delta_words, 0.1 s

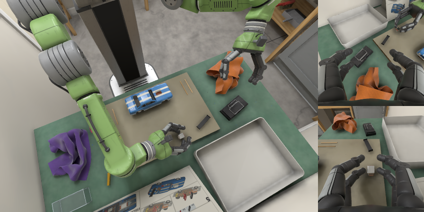R 72 589 97, 77 51 38, 44 0 -90, 27, tips 18 -21 147, 18 22 146, -18 22 146, -18 -21 146. L 275 495 289, -14 67 -73, -98 0 19, 86, tips 18 51 146, 18 -51 146, -18 -51 146, -18 51 146. Base. Camera 643, -3 94 35, 100 3 0

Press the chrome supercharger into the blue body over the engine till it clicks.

R down 1 tipaway 0 close 1t500500500i500500500m500500500r500500500 L right 0 tipaway 0 close 1t500500500i500500500m500500500r500500500 B500500500
